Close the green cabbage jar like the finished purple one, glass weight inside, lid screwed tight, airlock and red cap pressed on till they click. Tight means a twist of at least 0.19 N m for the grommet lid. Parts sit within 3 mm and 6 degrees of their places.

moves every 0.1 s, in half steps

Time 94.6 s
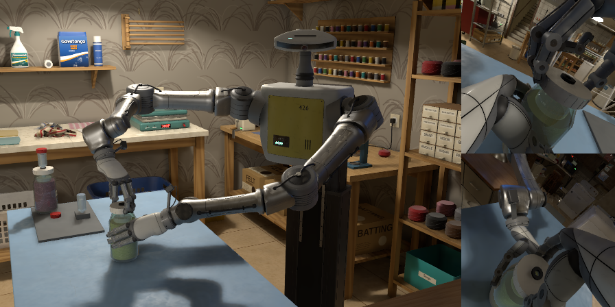C513 R417624604500600501559501419065t512510634i526592635m507591635r489544566e418554704 L418647604432550554563500578079t511498634i525403636m507401635r489403631e552603585

R502500502500576502500t503539492r500501497e502452541 Lt499469498
R502500502498578502500t503538492r500501497 Lt499469498
R504498503498576500500t503536493i498481498m499483497r500501497 Lt499470498
R506498503498572500500t502533494i498482498m499484497r500501497e502486514 Lt499470498
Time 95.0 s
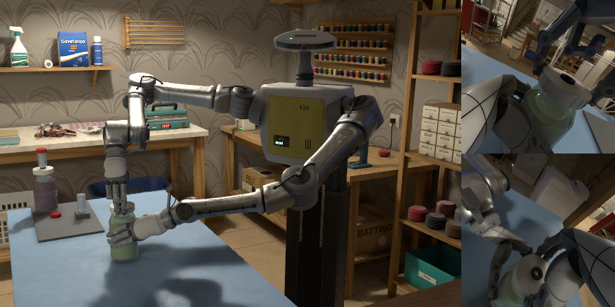C513 R417624604500600501507501400065t512510634i526591635m507591635r489545562e419546712 L418646604432550554563500578079t511498634i525403636m507401635r489402631e551603585

R506500503500574500500t502531495i498483499m500485498 Lt499470498r501505500
R508500501500584502500t502530496i498484499m500486498r500501498 Lt499469498
R506500501500594502500t502529496r500501499 Lt499469498i498516500
R506500501498602502500t502529496 Lt499469498
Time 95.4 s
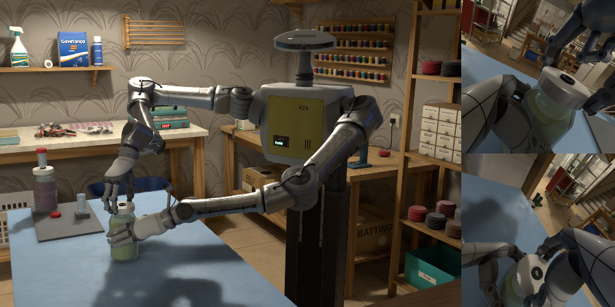C513 R418624604501600501446501416065t512510634i526592635m507591635r489546560e418549713 L418646604432550554563500578079t511498634i525403636m507401635r489403631e552603585

R506500499500606502500t502530495e499528433 Lt499469498
R506500499500606502500t502532495i498482498m500484497 Lt499469498
R506498497502606500500t503536494i498480498m500482497 Lt499470498
R506498497502606500500t503536493e517520395 Lt499470498
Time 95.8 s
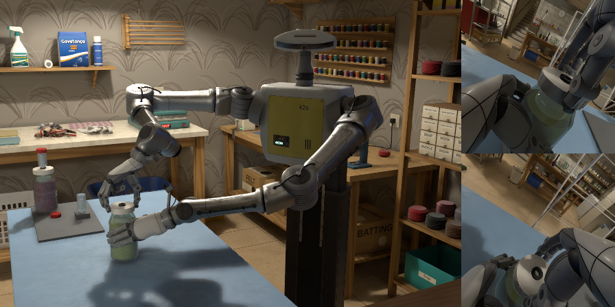C513 R418624604501600499402501478065t512510634i526592635m507591635r489547560e419555698 L418646604432550554563500578079t511498634i524403636m506401635r489402631e552603585

R506498497504602503500t503536493 Lt499470498
R506498497504590503500t503535494 Lt499470498
R505498497504576501500t503535494i498481498m500483497e520508426 Lt499470498
R504500499502564500500t503534494e521486436 Lt499470498e493488505
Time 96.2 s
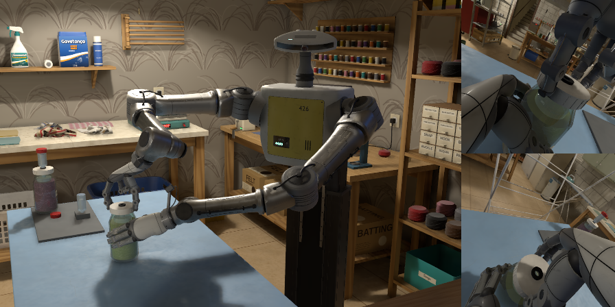C513 R418624604500600499406500533065t512510634i527591635m507591635r489547560e423557682 L418646604432550555563500578079t511497634i524403636m506401635r489402631e552603584

R504500501502556500500t503533494i498482498m499484497e522474442 Lt499470498
R504498499502548500500t502532495e521476450 Lt499470498
R503498496502538500500t503532495i497483498m499485497e517482462 L502498502500498500500t499471498m500509500r500505500
R500498498500522500500t503531495i497484498 Lt498472498
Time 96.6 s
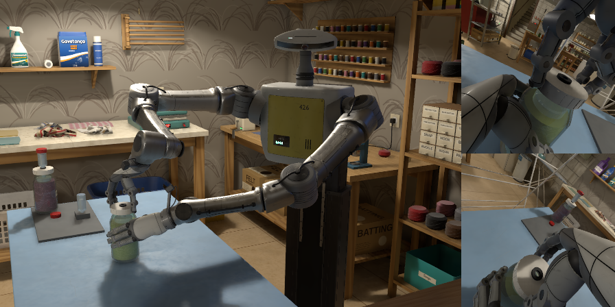C513 R419624604500600500421500562065t512509634i527590635m508591635r489547560e426552673 L418646604433550555564500577078t511496634i525403636m507400636r489401631e551601584

R500498502t503532496i497485499 Lt498472498
Rt503532496m499486498 Lt498472498m500510499
Rt503532496m499487498 Lt498472498
Rt502521498i498491499m499492499 Lt498472498
Rt500505500i500498500m500498500 Lt498472498
Rt500501500i500501500m500501500 Lt498472498i499516499r500507501
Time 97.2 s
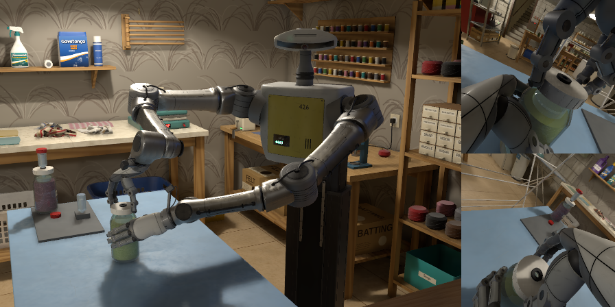C513 R419625604500600500423501563067t511507634i527590635m508590635r489547560e426551673 L418646605434550555564500577078t511496634i525403636m507401636r489401631e551600584

Rt500501500m500501500 Lt498472498
Rt500501500i500502500m500501500 Lt498473498
Rt500501500i500502500m500501500 Lt498474499i499514500m500508500r500505500
Rt500498500i500504500m500504500 Lt498476499i499512500m500507500
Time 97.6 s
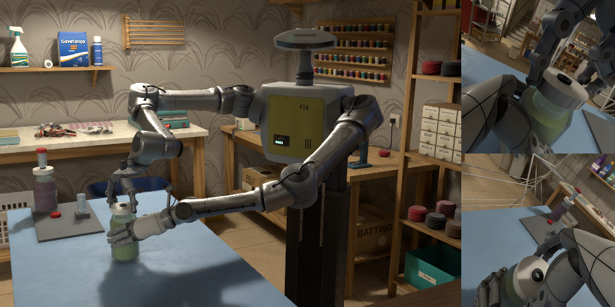C513 R418625604500600500424500565071t511505634i527592635m508592635r489547560e426551672 L418646605433550555563500578078t511497634i525404635m507401636r489401632e551601585

Rt499496500i499507500m499508500r500498504 Lt498478499i499511500r500504500
Rt499493500i499509500m499509500r500499505 Lt498478499
Rt499496500r500499507 Lt498478499i499510500m500506499
Rt500499500i499503500r500499506 Lt498479499
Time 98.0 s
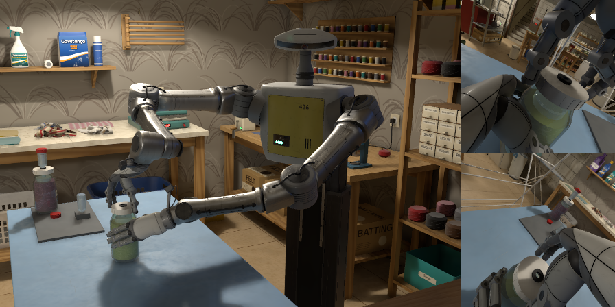C513 R418625604500600500424500565085t510499634i527600636m507600635r489545564e427551672 L418647604433550554563500578078t511497634i525404635m507401636r489401632e551602585

Rt500502500r500499505 Lt497479499
R504490501r500499504e505488491 Lt497480499i499509500
R504470501e507468491 Lt497481500m500505500
R497454510498498502500e503454506 Lt497482500i499508500
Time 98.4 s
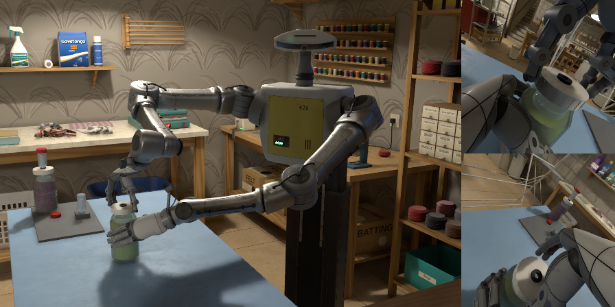C513 R418622604500600500424500565085t510500634i526602635m507602635r489544571e427548672 L418647604433550554563500578078t511497634i525404635m507401635r489401632e551602585

R474458539491488505500 Lt497483500i499507500m499504500
R454472568485478508500 Lt497483500
R440480586482472510500 Lt497482500
R437484590481470509500 Lt497482500
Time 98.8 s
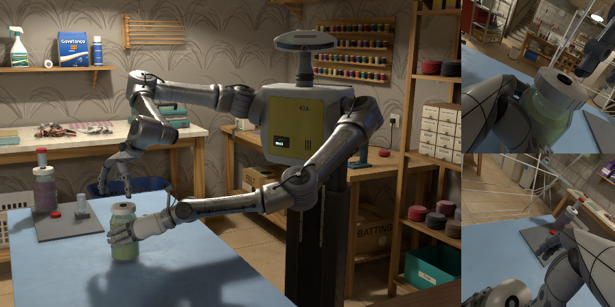C513 R409616615496599490416502554085t510500634i526602635m507602635r489544571e422541691 L418646604432550554563500578079t511498634i525404635m507401635r489402631e551603585

R437486590479470509500 Lt497482500
R439490590481470509500 Lt497482500
R437496592481470509500 Lt497482500
R437502592481468507500 Lt497481500i500508500
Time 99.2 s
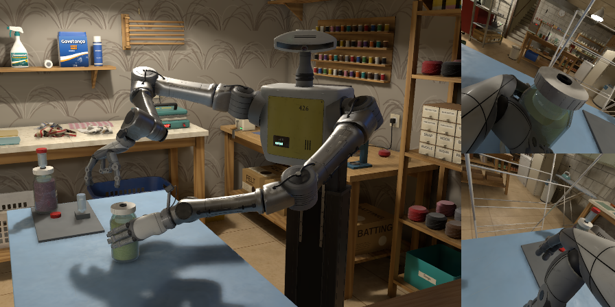C513 R395614634493597475406502533085t510500634i526602635m507602635r489544571e420540724 L418646604433550554563500578078t511497634i525404635m507401635r489402631e551603584

R439510592483466506500 Lt497481500m500505500
R439516592485466504500 Lt497481500
R439522592485466504500 Lt497481500
R439528590486464502500 Lt497481500
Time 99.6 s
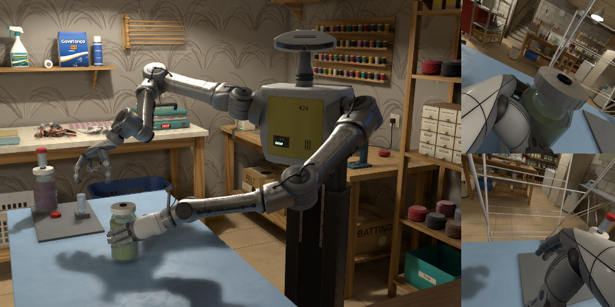C513 R383617650497594465401502512085t510500634i526602635m507602635r489544571e428538750 L418647604433550554563500578078t511497634i525404635m507401636r489402631e551603584

R441534591488464500500 Lt497480500
R441538589490464501500 Lt497479500i499509501m500506500
R441540587490464501500 Lt498478499i499510500
R449538578492466501500 Lt498477499i499511500m500507500r500505500
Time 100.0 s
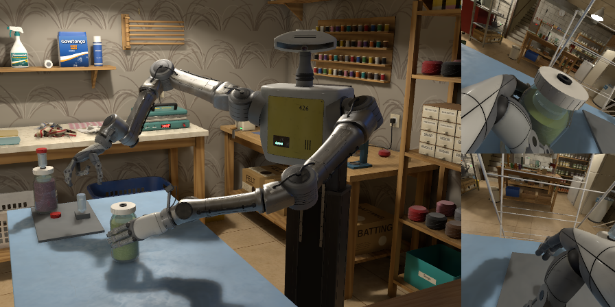C513 R369626670509590458402501481085t510500634i526602635m507602635r489544571e434536760 L418646604433550554563500578078t511497634i525404636m507401636r489401631e551603584

R468528556494478499500 Lt498472498i499514499m500508499
R483518534498488498500 Lt498473498i499513500
R489512521498492500500e494526503 Lt498474498i499512500
R492510517496492499500e495532507 Lt498476499i499511500m500506500
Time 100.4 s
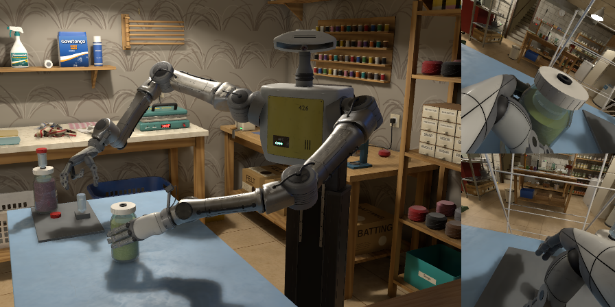C513 R364630678514590458405501469085t510500634i526602635m507602635r489544571e434539761 L418647604433550554563500578078t511497634i525404635m507402635r489401631e551602584

R490514525496490499500 Lt497478499i499510500
R490514527498490500500 Lt497481500i499509501m500505500
R491512521498492500500 Lt497482500
R493514519498490502500 Lt497481500i499509500
